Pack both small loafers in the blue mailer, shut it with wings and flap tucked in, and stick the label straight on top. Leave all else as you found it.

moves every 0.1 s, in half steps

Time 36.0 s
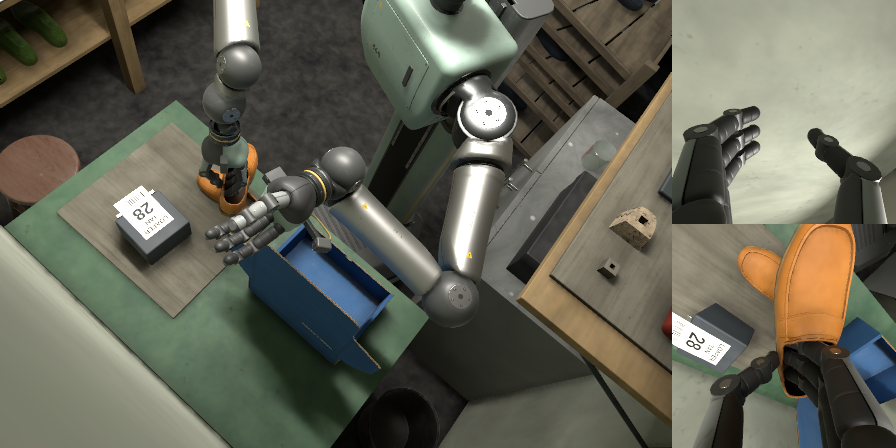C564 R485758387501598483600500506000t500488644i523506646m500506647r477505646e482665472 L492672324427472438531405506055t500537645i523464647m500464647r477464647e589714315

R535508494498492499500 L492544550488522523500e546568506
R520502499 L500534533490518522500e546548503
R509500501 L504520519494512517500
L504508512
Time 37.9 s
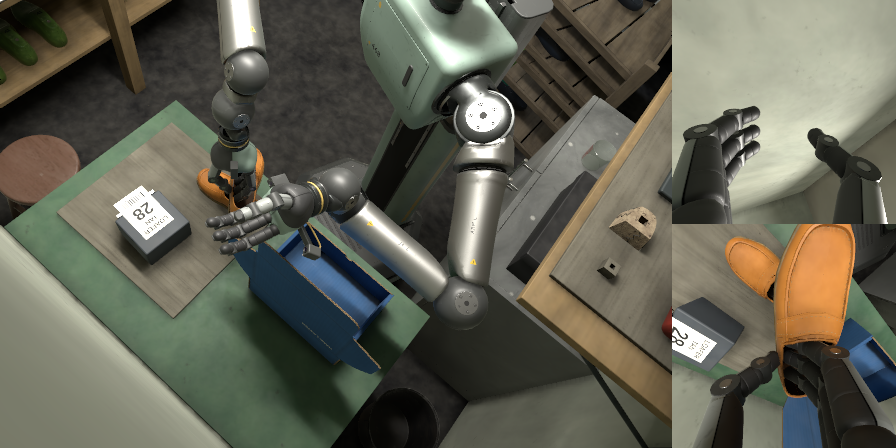C564 R489759385502598482600500509000t500488644i523506646m500506647r477505647e481666470 L493679329426458447545411507055t500537645i523464647m500464647r477464647e598724317

R502496504 B497488528
B497483538
B496480548
B496477556
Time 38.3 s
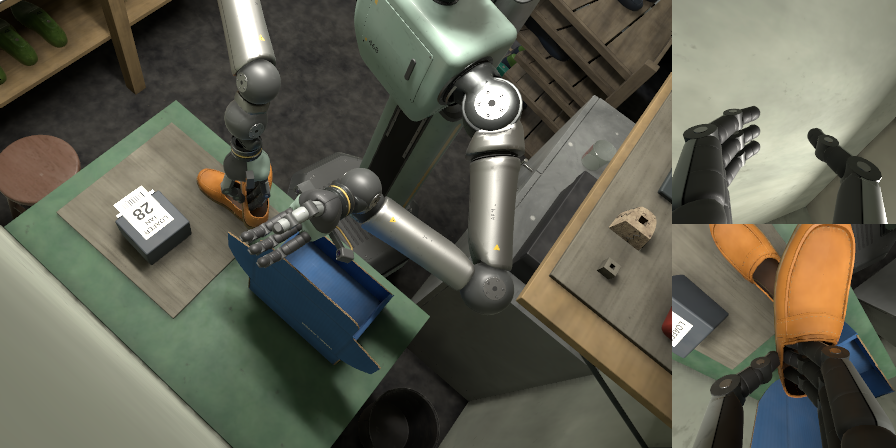C564 R497759379504598482598500522000t500488644i523506646m500506647r477505647e479665464 L509678325433458439544411513055t500537645i523464647m500464647r477464647e612724325

R502498501502500501500 B495473563
Rt500522488i500489495m500483491 B495470570
B495470573
B495468577
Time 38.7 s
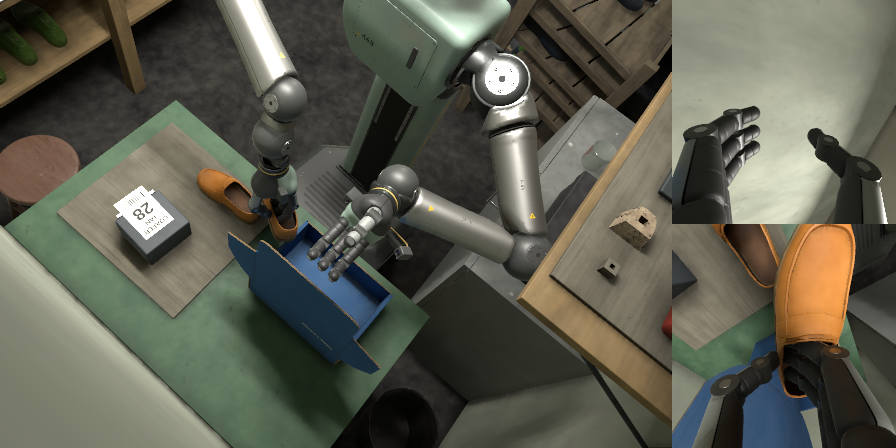C564 R512759372507598484591500542000t500488644i523506646m500505647r477505647e477665451 L535678321448458426540411522055t500537645i523464647m500464647r477464647e636724342

B495467579
R500498504 B495467578
B494468577
B494469573
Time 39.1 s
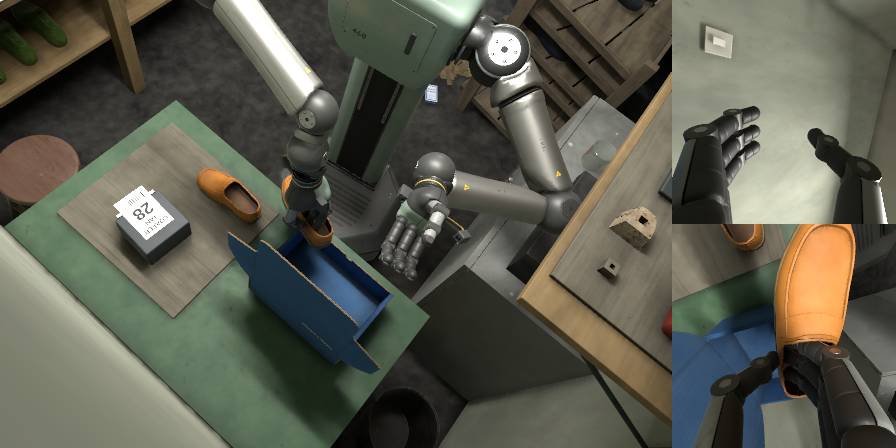C564 R528759369510599486580500560000t500488644i523506646m500505647r477505647e477665436 L561678323464458416535411530055t500537645i523464647m500464647r477464647e657724368

B495470572
B496473565
B496476557
B496479550
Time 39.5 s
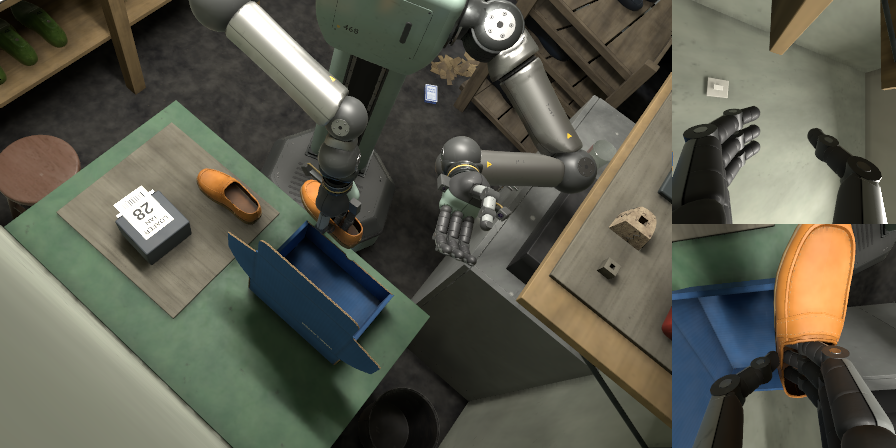C564 R545759368513599489565500576000t500488644i523506646m500505647r477505647e481665424 L587679331483458411527411536055t500537645i523464647m500464647r477464647e670724394

B496483542
B497487532
B498492521
B499496511
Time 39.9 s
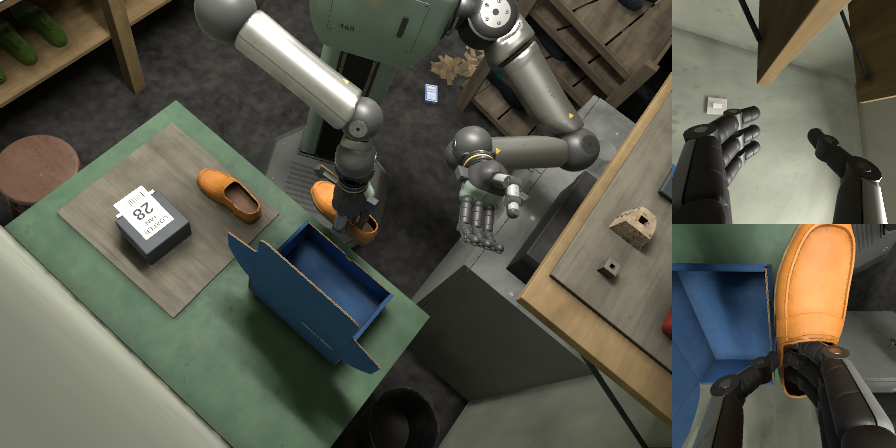C564 R552759369514598490558500582000t500488644i523506646m500505647r477505647e483665418 L597678336491458410524411539055t500537645i523464647m500464647r477464647e675724408

hold
hold
hold
L497496505
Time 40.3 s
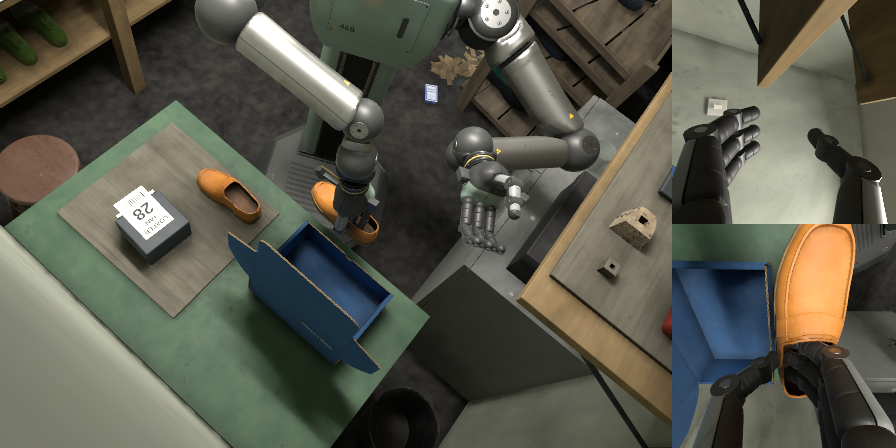C564 R552759369514599490558500582000t500488644i523506646m500505647r477505647e483665418 L597679336491458409524411539055t500537645i523464647m500464647r477464647e675724409

hold
hold
hold
R495502482
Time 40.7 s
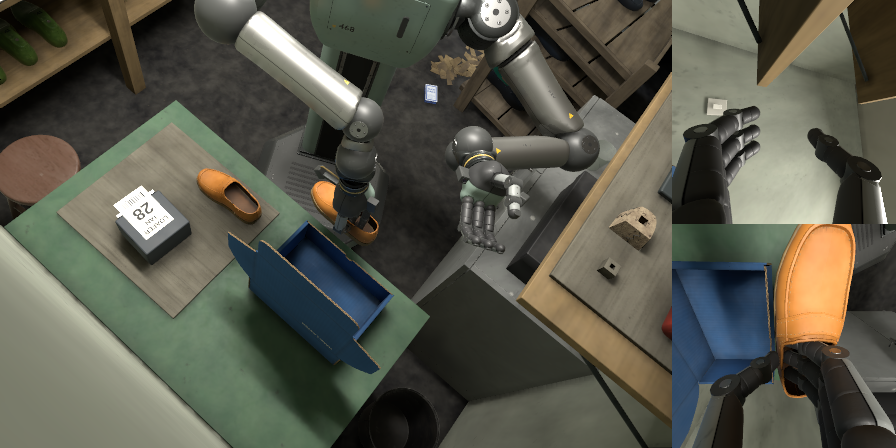C564 R552759369514598490558500582000t500488644i523506646m500505647r477505647e483665418 L597678336491458409524411539055t500537645i523464647m500464647r477464647e675724408

R494506458
R490510434
R487514416500502500500
R485516405
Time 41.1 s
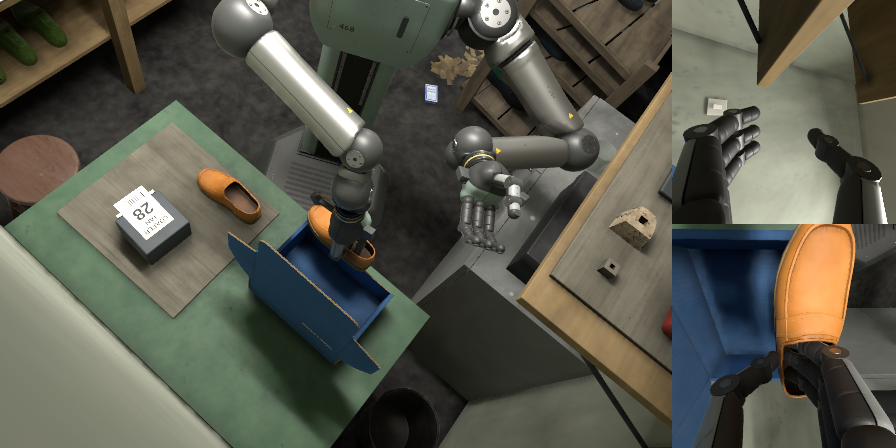C564 R550762352514599490558500581000t500488644i523506646m500505647r477505647e490669415 L597678336492458409524411539055t500537645i523464647m500464647r477464647e675724408

R486518410
R490530434
R492544457
R494560480498502499500
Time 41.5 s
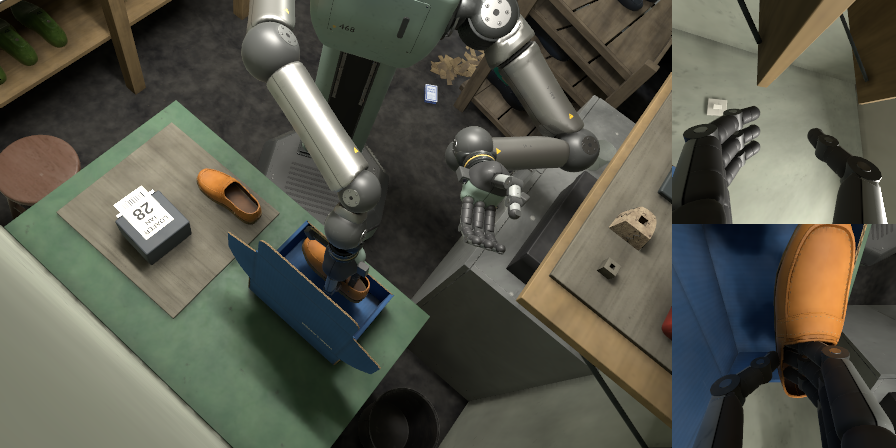C564 R549771338514599490559500581000t500488644i523506646m500505647r477505647e502678411 L597678336492458409524411539055t500537645i523464647m500464647r477464647e675724408

R496570495
R498574503
R498570503
R500554504
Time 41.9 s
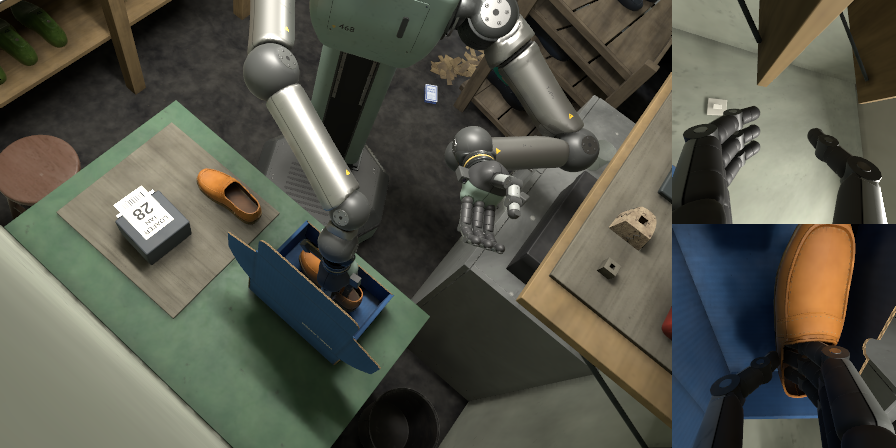C564 R548787338514598490559500581000t500488644i523506646m500505647r477505647e503689409 L597678336491458409524411539055t500537645i523464647m500464647r477464647e675724408

R500536504
R498522503
R496512502
R498506503
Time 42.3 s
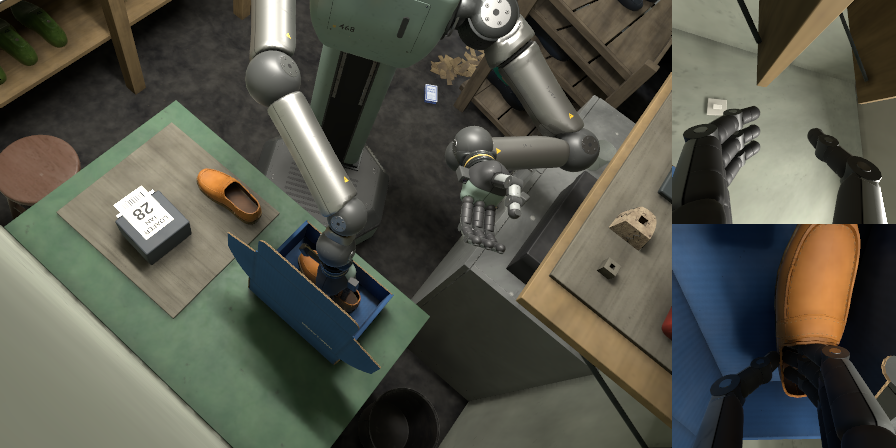C564 R548792338514598490559500581000t500488644i523506646m500505647r477505647e504693409 L597678336491458409524411539055t500537645i523464647m500464647r477464647e675724408

hold
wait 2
Rt500512495i500495498m500491496r500494498
Rt500501500i500499500m500499500r500499500
R498496503t500499500i500501500m500501500r500501500
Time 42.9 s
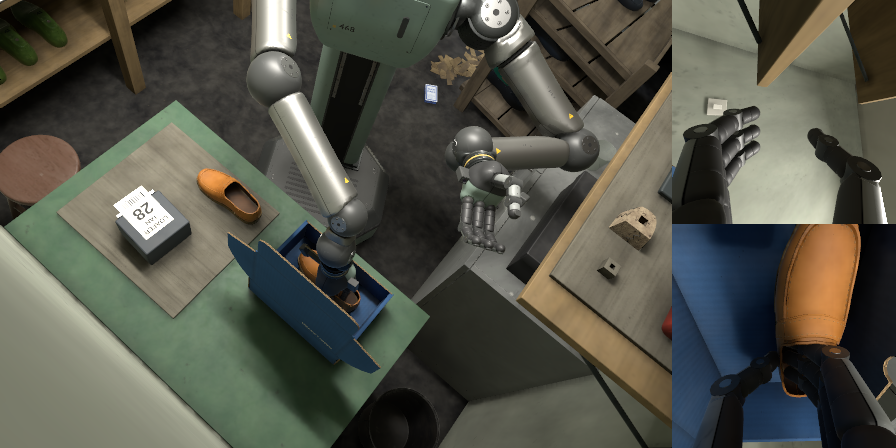C564 R548792338514599490559500581001t500487645i523506646m500506647r477506647e505693409 L597678336491458409524411539055t500537645i523464647m500464647r477464647e675724408

R498494503
R498492503t500500499i500501499m500501499r500501499
R499488502t500499499i500501499r500501499
R499478502t500495499i500506499m500505499r500505499
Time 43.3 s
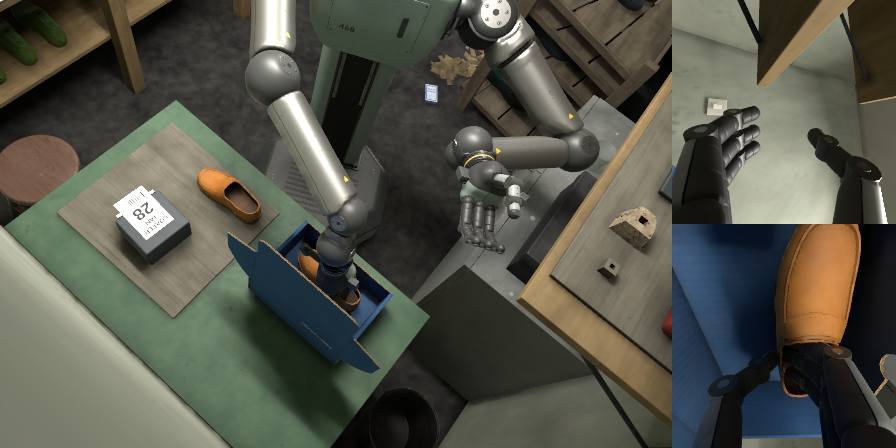C564 R548791338514598490559500581005t500485644i523508646m500508647r477508647e504692409 L597678336491458409524411539055t500537645i523464647m500464647r477464647e675724408

R500464504t500490500i500513500m500513500r500512500
R498438506t500488500i500515500m500514500r500514500e497458505
R494416510t500487501i500514501m500514500r500514500
R481424530t500488501i500511501m500512500r500512500
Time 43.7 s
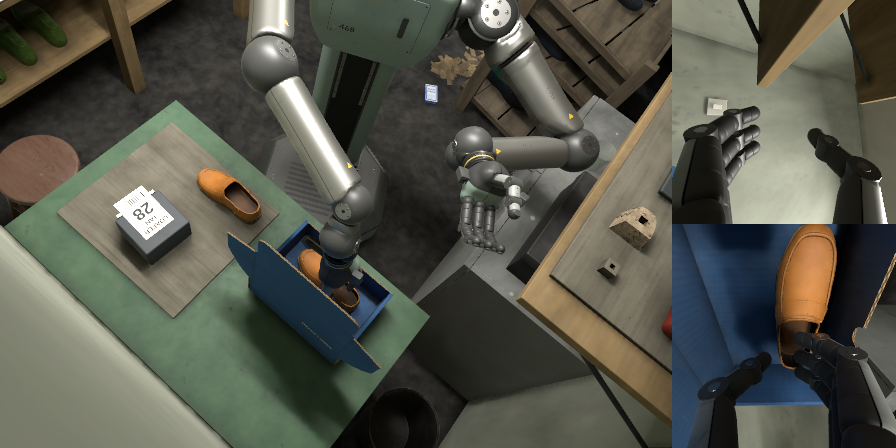C564 R548778338514598489559500581028t500475644i523522646m500521646r477521646e502683410 L597678336491458409524411539055t500537645i523464647m500464647r477464647e675724408

R466446552500502500500t500492500
R453466570500504500500t500496500i500504500r500505500
R444480583500506500500t500499500
R443488589503506499500t500502500
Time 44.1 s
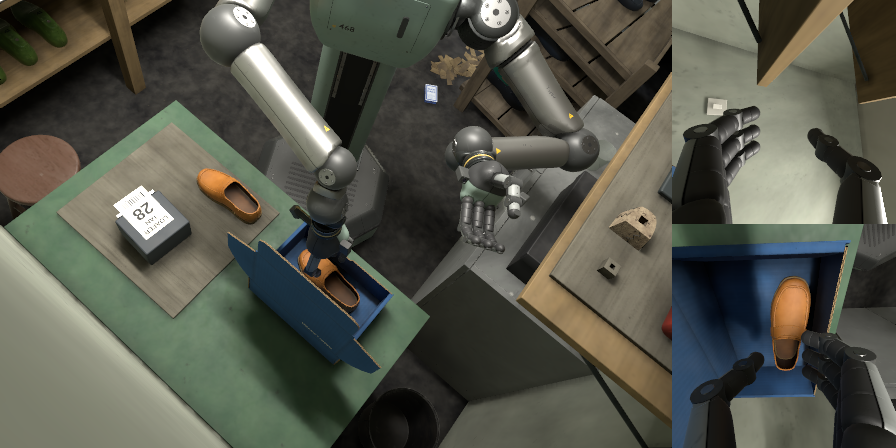C564 R539770352514598488562501579043t500468645i523528647m500529647r477529647e482674415 L597678336491458410524411539055t500537645i523464647m500464647r477464647e675724408

R442490591503504499500e413478539
R438492589500504500500
R438494586500506500500
R435498582503506499500
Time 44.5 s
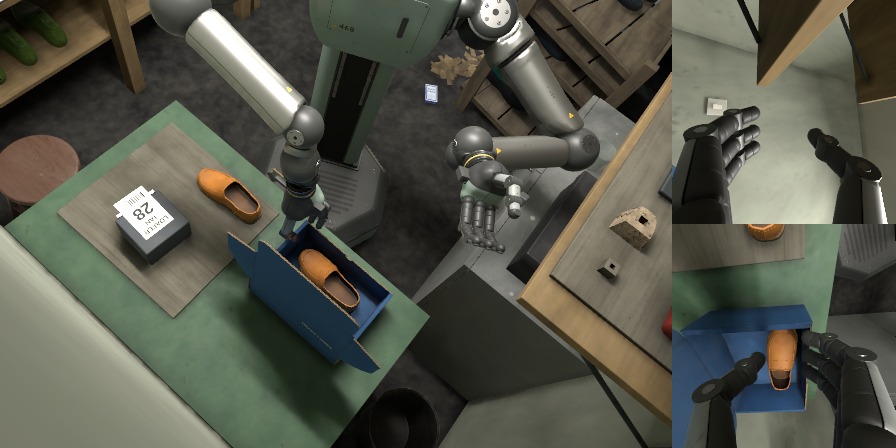C564 R525768371513598488565501576042t500469645i523529647m500529647r477529647e462670425 L597678336491458410524411539055t500537645i523464647m500464647r477464647e675724409

R429502581503504499500
R426506578502504501500e426498559
R427508577502506501500e432500561
R426510574500506500500e433508567
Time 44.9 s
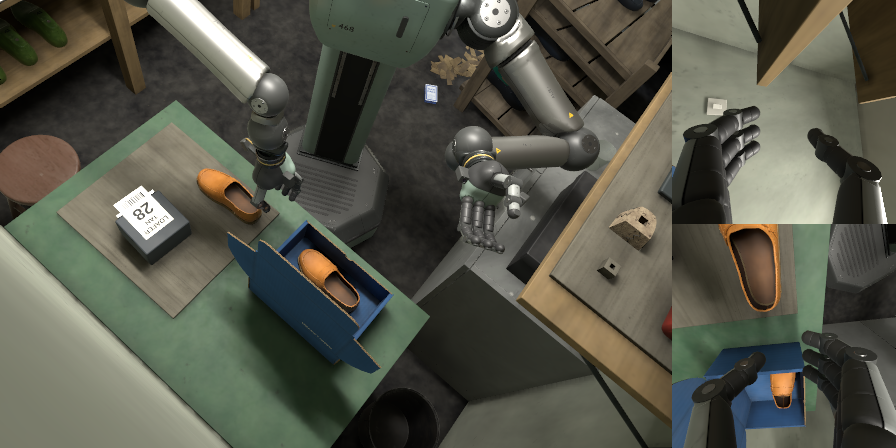C564 R509769388513598488568500573042t500469645i523529647m500529647r477529647e445670438 L597678336491458410524411539055t500537645i523464647m500464647r477464647e675724409

R426514571500506500500
R428520568
R436526559502504501500
R463532536
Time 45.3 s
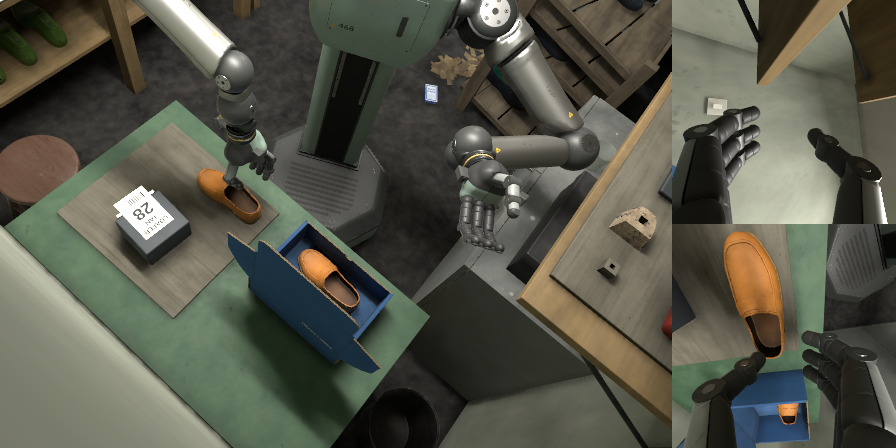C564 R494774402513598487570500571042t500469645i523529647m500529647r477529647e431675454 L597678336491458410524411539055t500537645i523464647m500464647r477464647e675724409

R487534513
R499522502
hold
hold
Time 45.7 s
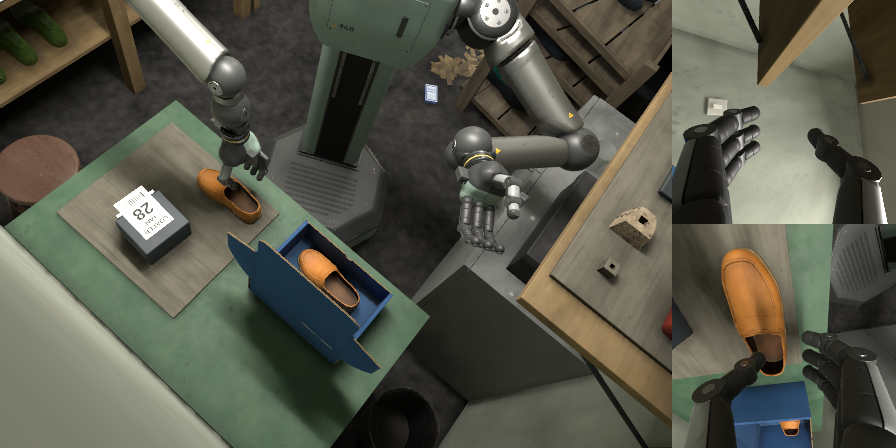C564 R492779403513598488571500571042t500469645i523529647m500529647r477529647e430678454 L597679336491458409524411539055t500537645i523464647m500464647r477464647e675724409

R501498503
hold
hold
R502498501
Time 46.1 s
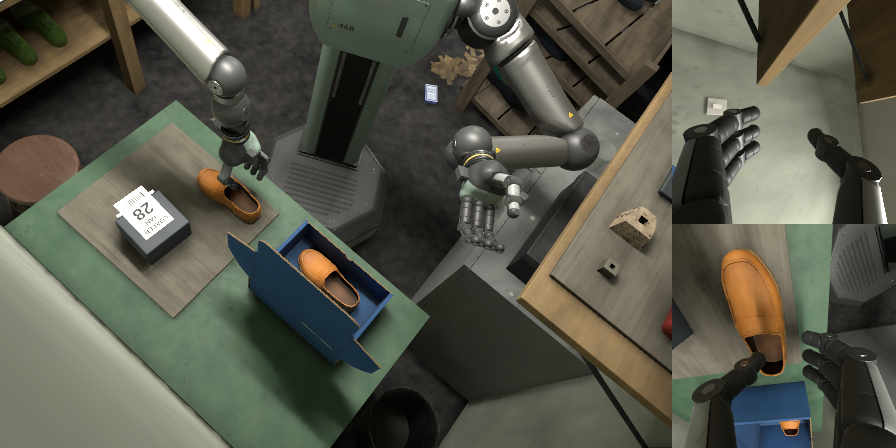C564 R492779403512598488571500571042t500469645i523529647m500529647r477529647e430678454 L597678336491458409524411539055t500537645i523464647m500464647r477464647e675724409

R503498499
hold
hold
hold
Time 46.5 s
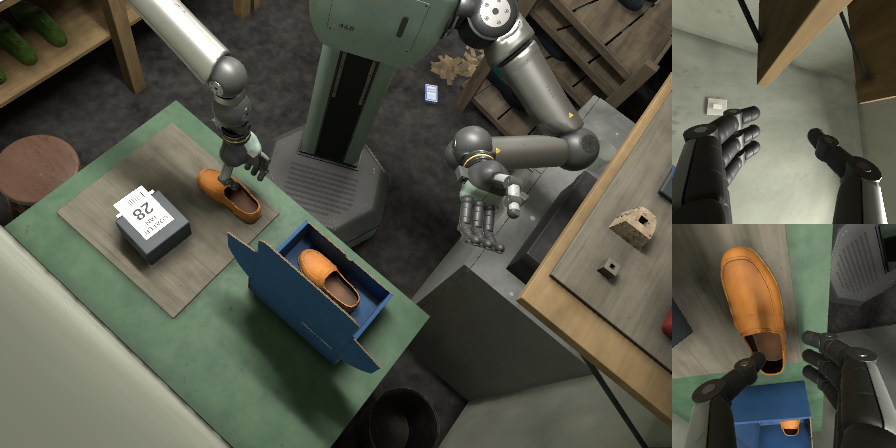C564 R493779403512598488571500571042t500469645i523529647m500529647r477529647e430678454 L597678336491458409524411539055t500537645i523464647m500464647r477464647e675724409

R500508500500498500500t500503500i500497500m500497500r500497500
R500520496500494500500t500505500i500495500m500495500r500495500
R499528494500492500500e507510485
R499532494500494500500t500505500i500495500m500495500r500495500e504512486
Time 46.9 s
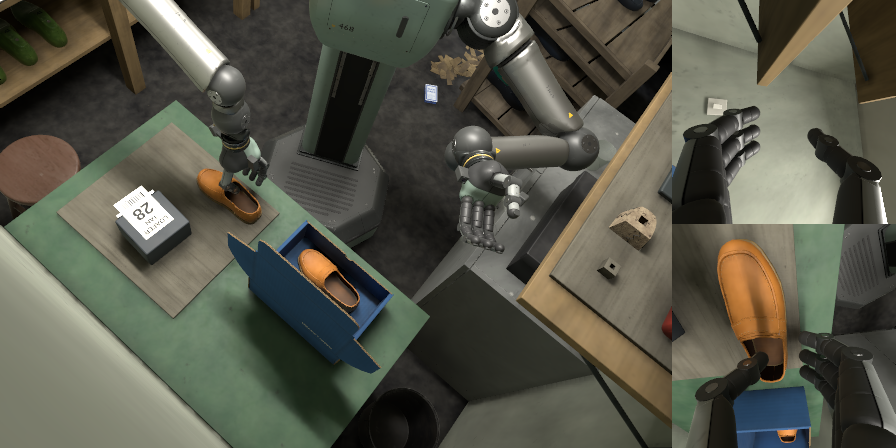C564 R493783402513599489568500573035t500473645i523525646m500525647r477525647e431679452 L597678336491458409524411539055t500537645i523464647m500464647r477464647e675724408

R499532497t500505500i500495500m500495500r500495500e504516486
R502532501t500505500i500495500m500495500r500495500
R501528503t500505500i500495500m500495500r500495500
R499520502t500505500i500495500m500495500r500495500e499524494
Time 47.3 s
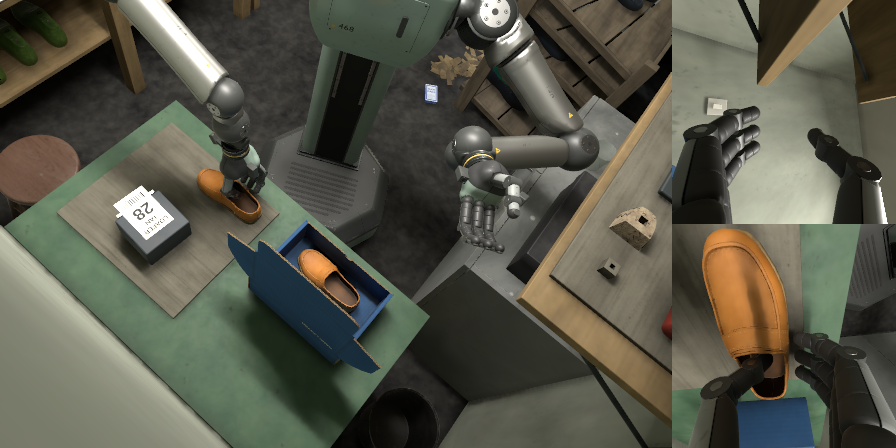C564 R493790402513599489567500574024t500478645i523519647m500520647r477520647e432683449 L597678336491458409524411539055t500537645i523464647m500464647r477464647e675724408

R499512502t500505500i500495500m500495500r500495500
Rt500505500i500495500m500495500r500495500
Rt500505500i500495500m500495500r500495500
Rt500505500i500495500m500495500r500495500
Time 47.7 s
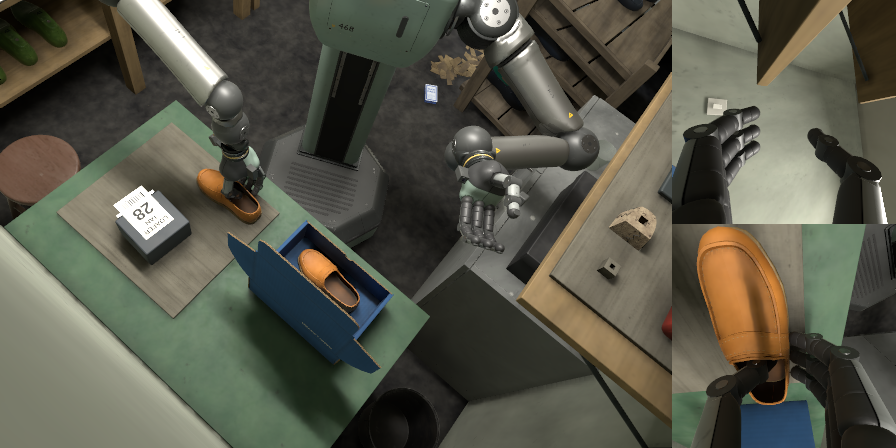C564 R493791402513599489567500574012t500484645i523514647m500513647r477513647e431685449 L597678336491458409524411539055t500537645i523464647m500464647r477464647e675724409

Rt500505500i500495500m500495500r500495500
Rt500505500i500500499m500495500r500495500
Rt500505500i500501500m500495500r500495500
Rt500499500m500497500r500495500
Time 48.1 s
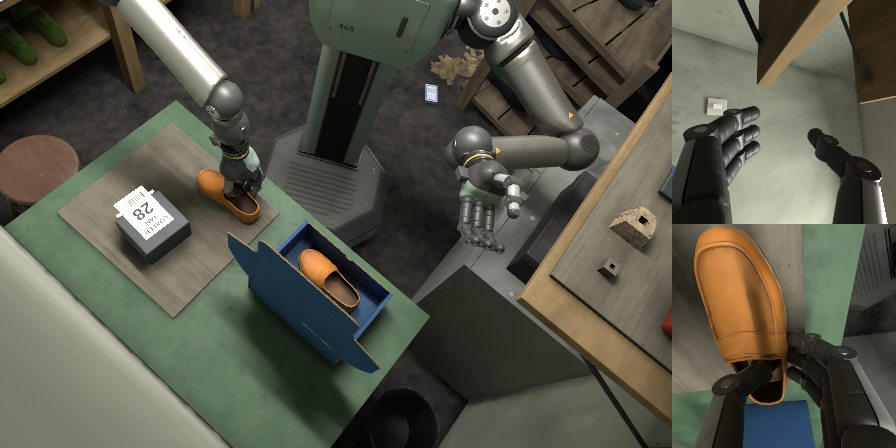C564 R493791401513599489567500574004t500488645i523512647m500510647r477508647e431685449 L597678336491458409524411539055t500537645i523464647m500464647r477464647e675724409

Rt500504498i500498499m500497498r500498499
Rt500513494i500492497m500492496r500494497
Rt500522488i500488495m500488494r500491495
Rt500524486i500488495m500487494r500489494
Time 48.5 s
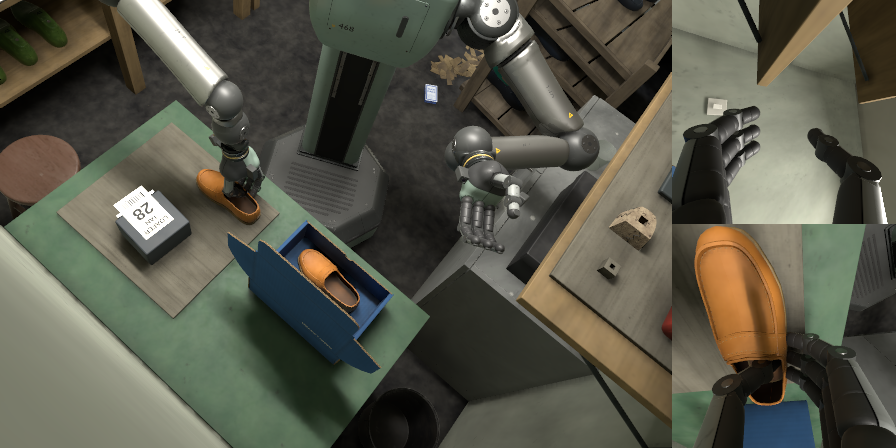C564 R493791401513599489567500574001t500490644i523510646m500508646r477506646e431685449 L597678336491458409524411539055t500537645i523464647m500464647r477464647e675724409

R501494503t500523487m500487494r500489495
R501480503t500522488
R502462501
R505438496
